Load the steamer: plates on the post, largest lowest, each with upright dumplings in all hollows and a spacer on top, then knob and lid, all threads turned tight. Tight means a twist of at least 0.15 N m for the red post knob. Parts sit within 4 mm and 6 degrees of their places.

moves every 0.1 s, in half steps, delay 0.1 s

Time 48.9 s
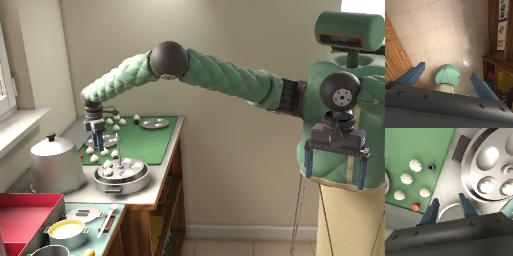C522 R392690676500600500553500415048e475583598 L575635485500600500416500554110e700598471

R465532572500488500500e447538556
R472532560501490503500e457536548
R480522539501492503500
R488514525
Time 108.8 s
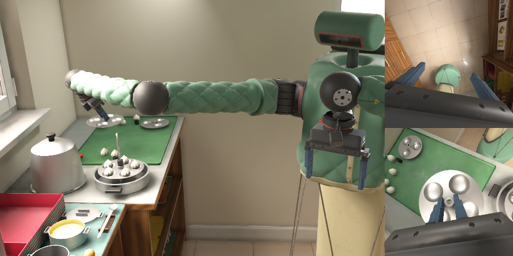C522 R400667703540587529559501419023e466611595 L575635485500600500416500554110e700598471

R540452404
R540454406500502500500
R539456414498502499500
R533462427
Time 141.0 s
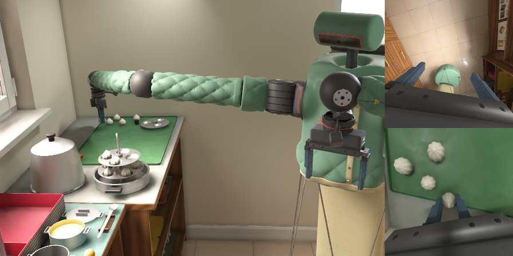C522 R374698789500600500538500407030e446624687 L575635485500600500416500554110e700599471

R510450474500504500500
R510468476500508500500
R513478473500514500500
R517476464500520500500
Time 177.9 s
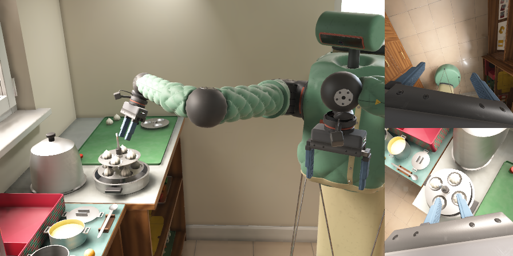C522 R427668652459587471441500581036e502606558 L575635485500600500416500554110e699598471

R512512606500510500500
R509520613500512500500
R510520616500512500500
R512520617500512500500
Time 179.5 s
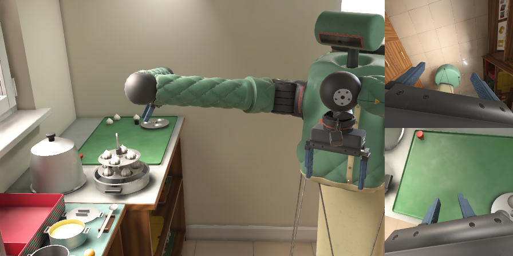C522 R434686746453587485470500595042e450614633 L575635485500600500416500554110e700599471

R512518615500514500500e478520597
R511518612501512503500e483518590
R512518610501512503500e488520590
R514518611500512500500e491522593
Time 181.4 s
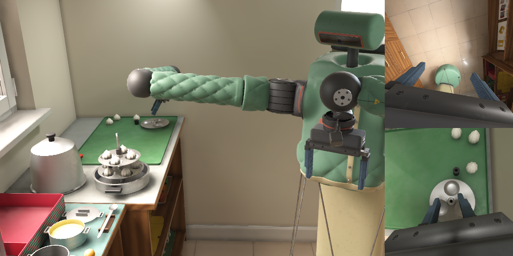C522 R438695794451587493487500599042e445622678 L575635485500600500416500554110e700599471

hold
hold
R502504501
R502514501
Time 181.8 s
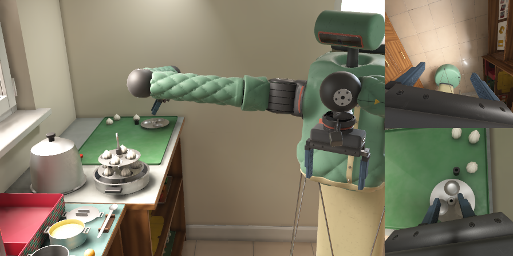C522 R439695794451587493487500599042e445622678 L575635485500600500416500554110e700599471

R504530501501502503500
R504540501
R504540501
R504532501
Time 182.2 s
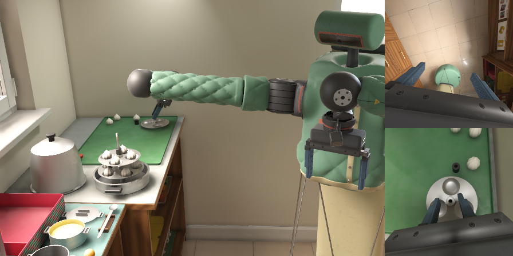C522 R439703795450586494488500599042e445623680 L575635485500600500416500554110e700599471

R502522501
R503514499
hold
hold
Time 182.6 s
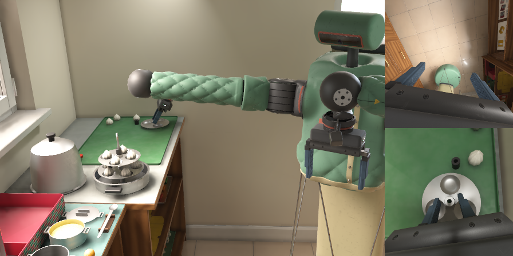C522 R439707794450586494488500599042e445623681 L575635485500600500416500554110e700599471

R502496501500500500460
R502496501500500500460
R502496501500500500460
R502496501500500500464
hold
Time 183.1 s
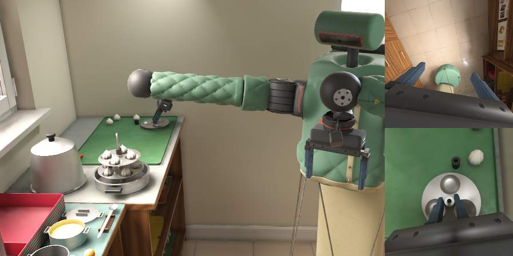C522 R439707794450586494488500599023e445623681 L575635485500600500416500554110e700599471

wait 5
R502486501
R502470501
R503446499
R501424496
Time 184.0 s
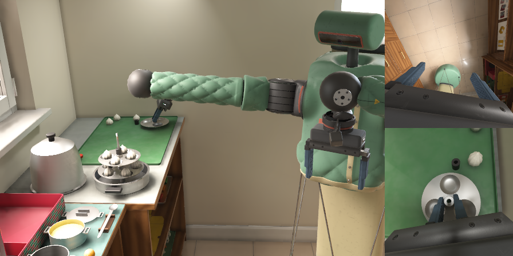C522 R439704794450587494488500599023e445623679 L575635485500600500416500554110e700599471

R500414483
R500412463499498502500e497490443
R496428434499492502500
R493444411500486500500
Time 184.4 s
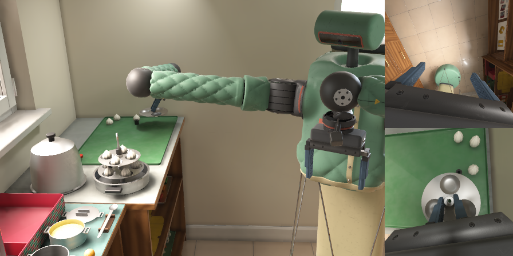C522 R438685786450586493486499599023e445620669 L575635485500600500416500554110e700599471

R490460397500486500500
R489466392498486499500
R490470390498486499500
R491470389498486499500
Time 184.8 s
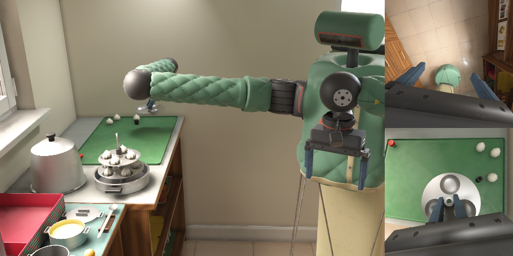C522 R436679767451587489477500597023e447616649 L575635485500600500416500554110e700599471

R490468390499488502500
R491468389500486500500e527490384
R491468389500486500500e532496383
R489468392498486499500e537484392
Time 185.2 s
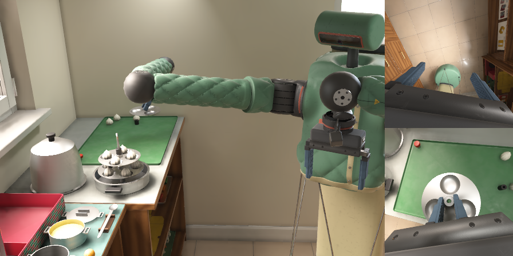C522 R433673743452587485468499595023e452613626 L575635485500600500416500554110e700599471

R491468393498488499500e551444395
R490468390498488499500e558440392
R492466391499488502500
R491468389500486500500
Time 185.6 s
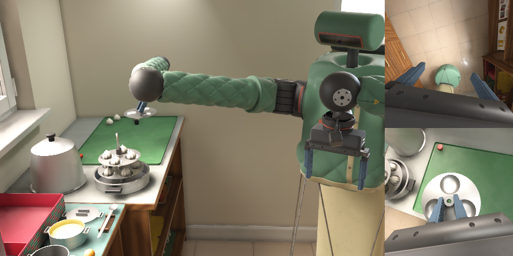C522 R431667720454586480460500592023e462603606 L575635485500600500416500554110e700599471

R491468389500486500500
R490468390500486500500
R490468395498486499500
R490468395498486499500
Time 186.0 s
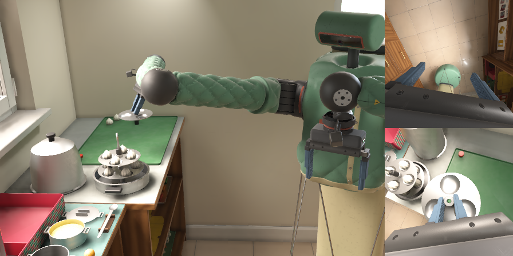C522 R428661697456587476451499587023e475601587 L575635485500600500416500554110e699599471

R493470405499488502500
R494472413499488502500
R495474427500490500500
R495476438500494500500
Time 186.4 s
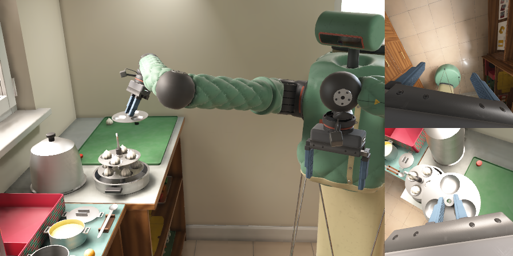C522 R426655676459586472443500582023e486600574 L575635485500600500416500554110e699598471

R498480452500496500500
R499484470
R500490485498498499500
R500492494
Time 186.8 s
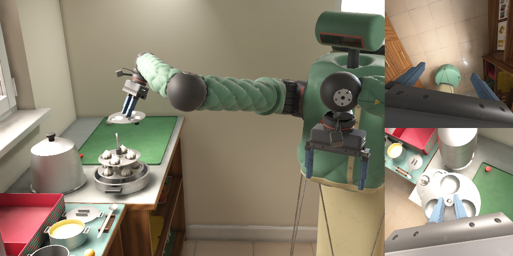C522 R426652668459587471441500581023e492599569 L575635485500600500416500554110e699598471

hold
hold
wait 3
R503496503
hold
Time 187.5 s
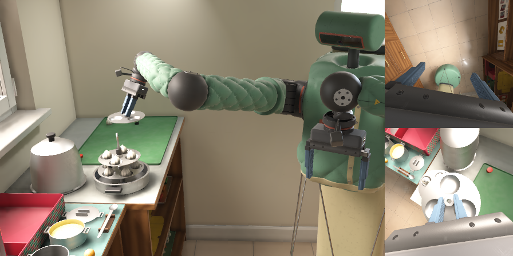C522 R425652667460587470441500581023e492599569 L575635485500600500416500554110e699598471

hold
hold
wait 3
R500498494
R497498481
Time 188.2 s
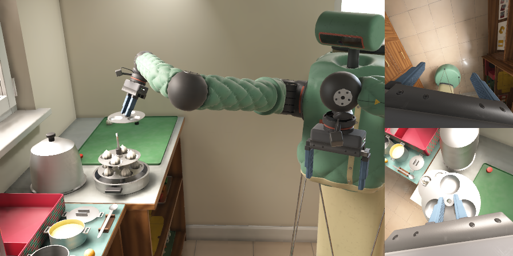C522 R425652667460586470441500581023e492599568 L575635485500600500416500554110e699598471

R493498463
R491498447499500502500
R489500435
R488500433499498502500
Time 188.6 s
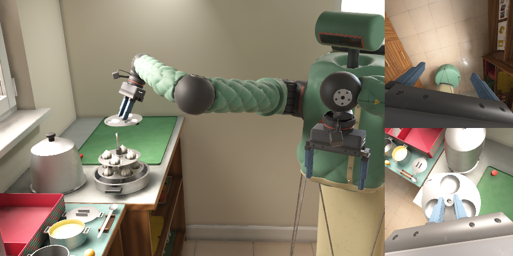C522 R423653657459586470441500581023e499601562 L575635485500600500416500554110e699598471

R488500439
R490500449
R492500460
R494498467
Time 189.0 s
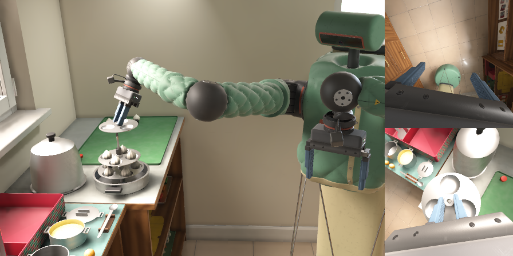C522 R420653645459586470440500580023e507604556 L575635485500600500416500554110e699598471

R496498479
R498498488
R499502497
R500508500
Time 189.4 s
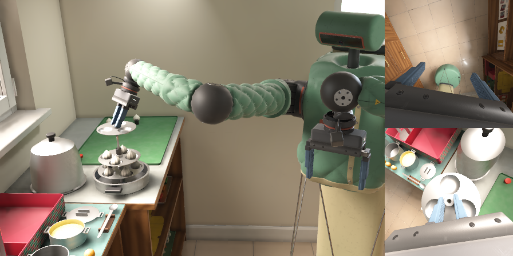C522 R420654641459586470440500580023e509604554 L575635485500600500416500554110e699598471

R501514503
R501516503
R501516503
R501522503
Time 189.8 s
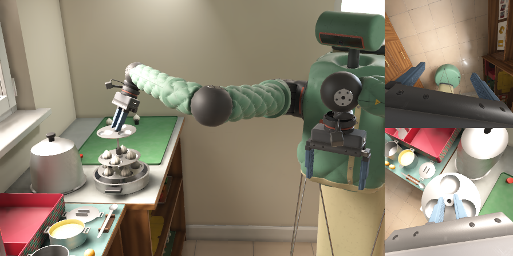C522 R420658641459586470440500580023e508606554 L575635485500600500416500554110e699598471

R503536503
R504550501
R502546501
R501538503
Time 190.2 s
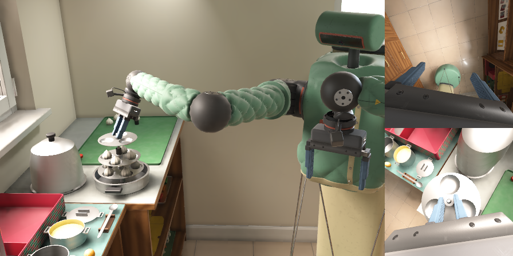C522 R420667641459586469440500580023e507612553 L575635485500600500416500554110e699598471

R501524503
R501516503500500500513
R501506503
hold
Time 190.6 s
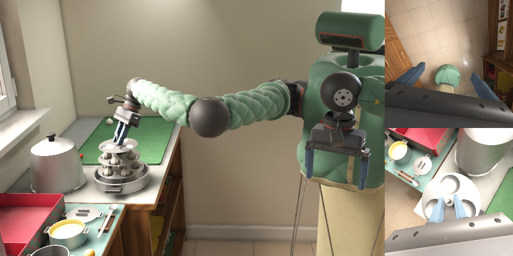C522 R420671642459586470440500580035e507614553 L575635485500600500416500554110e699598471

R502498501
hold
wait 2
R506488507
R513478512
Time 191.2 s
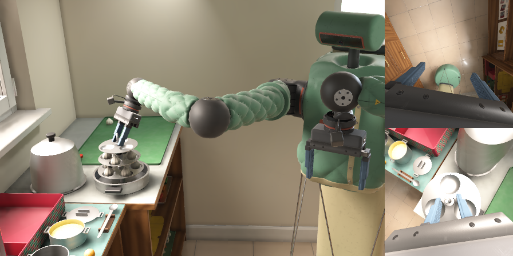C522 R420671642459586470440500580036e507614553 L575635485500600500416500554110e699598471

R522460520
R527450530500500500512
R522452548
R510470562503500497500
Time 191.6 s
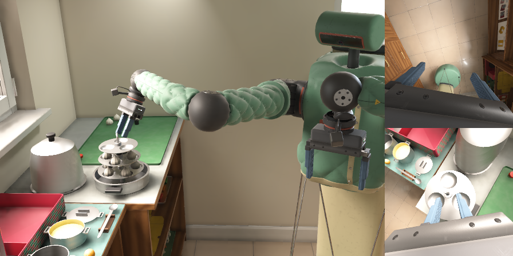C522 R425662647459586470440500580047e505608555 L575635485500600500416500554110e699598471

R491494581505500493500
R478514592506500491500
R472524603506500491500
R470526608507500492500
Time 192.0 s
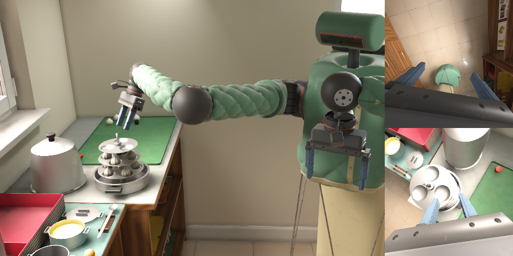C522 R421664666464589473440500580048e490609567 L575635485500600500416500554110e699598471

R470524607507500492500
R471524605506500491500
R471522605506500491500
R472522603507500492500
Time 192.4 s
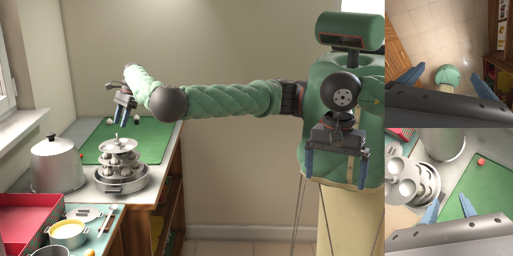C522 R414670688470592477440500580048e473613584 L575635485500600500416500554110e699598471

R472522607507500494500
R474524604507500494500
R473522605507500492500
R472522603507500492500
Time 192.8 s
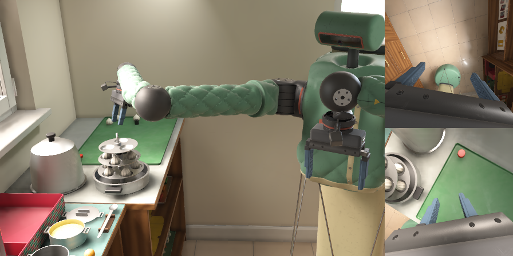C522 R408675710475595481440500580048e461618603 L575635485500600500416500554110e700599471

R470522607507500494500
R472522603507500494500
R473522605507500492500
R471522605506500491500
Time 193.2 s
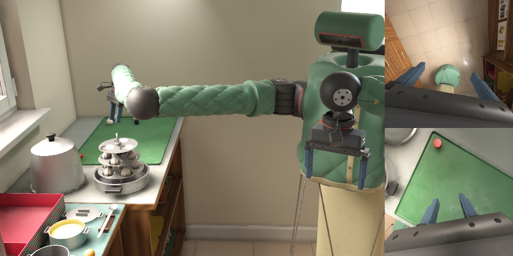C522 R401681732481597486439500580048e451624622 L575635485500600500416500554110e700599471

R471522605507500494500
R472522603507500494500
R473522605507502492500
R474522604507502494500
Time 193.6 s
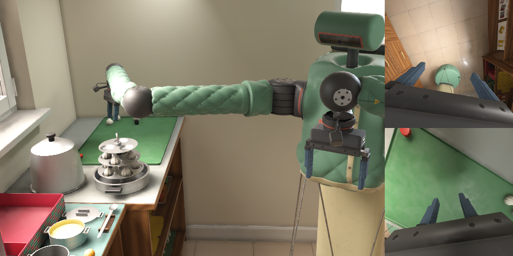C522 R394687757488599491440500580048e446630644 L575635485500600500416500554110e700599471

R472522603507500494500
R471520605507500494500
R471520605507500492500
R472522603507500494500
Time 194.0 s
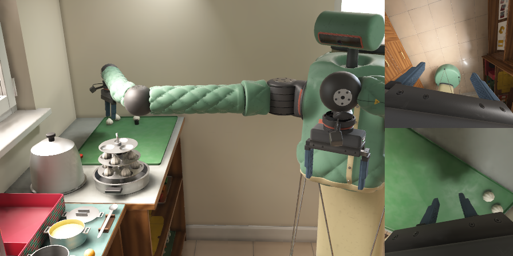C522 R387693779494600495440500580048e444635666 L575635485500600500416500554110e700599471

R473522601507500494500
R475520595507500494500
R477516584506500496500
R482512566503500497500
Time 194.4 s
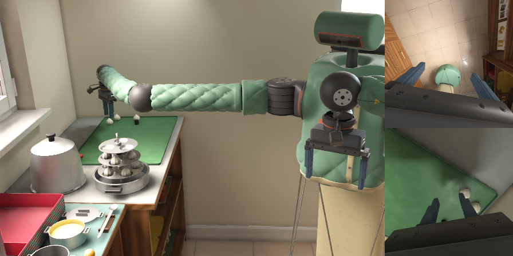C522 R382697796499600499440500580048e446639688 L575635485500600500416500554110e700599471

R487506542503500499500
R493502527503500499500
R497498514
R499498508
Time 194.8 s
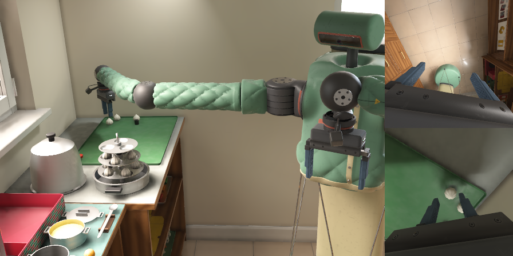C522 R380699803500600500440500580048e448640698 L575635485500600500416500554110e700599471

hold
hold
hold
hold
hold
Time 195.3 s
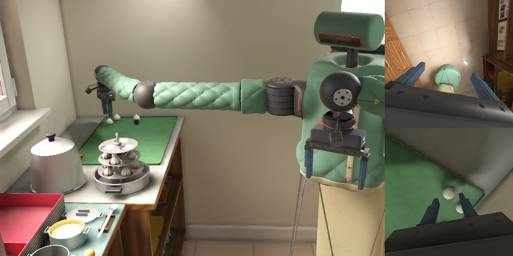C522 R380699803500600500440500580048e448640698 L575635485500600500416500554110e700599471

hold
R503494499
hold
R503496499
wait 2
R504502501
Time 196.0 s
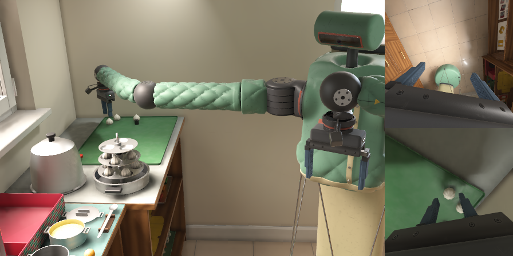C522 R380699803500600500440500580048e448640698 L575635485500600500416500554110e700599471

R506512502
R507526503
R507534503
R506534502
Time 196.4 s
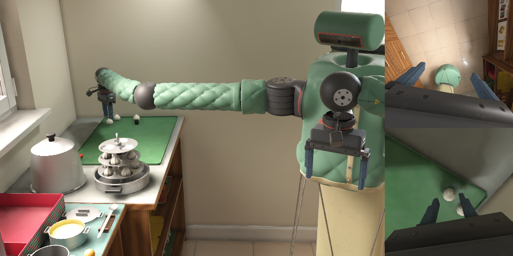C522 R380705804500600500440500580048e448642698 L575635485500600500416500554110e700599471

R502528501500500500497e501506507
R502520501
R503512499500500500496
hold
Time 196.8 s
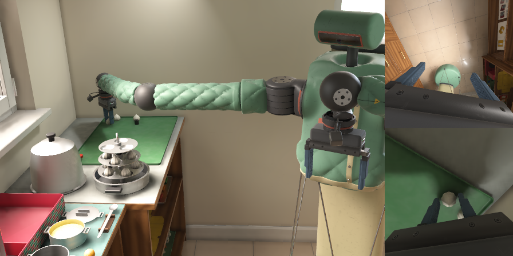C522 R380710804500600500440500580044e448643699 L575635485500600500416500554110e700599471

R503498499500500500497
hold
R504496501500500500497
hold
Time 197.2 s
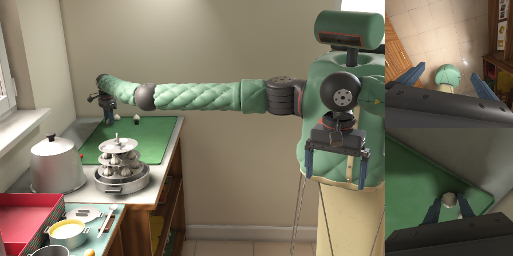C522 R381710804500600500440500580038e448643699 L575635485500600500416500554110e700599471

R502496501500500500497
hold
R502496501500500500497
hold
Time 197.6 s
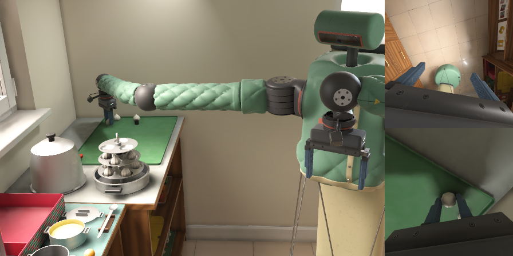C522 R380710804500600500440500580034e448643699 L575635485500600500416500554110e700599471

hold
hold
R503496499500500500497
R503496499500500500496
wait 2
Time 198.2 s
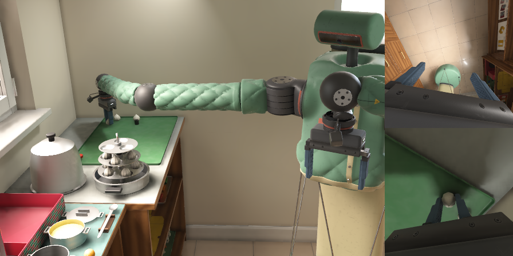C522 R380710804501600500440500580030e448643699 L575635485500600500416500554110e700599471

R504484501
R504468501
R503444499
R503424493
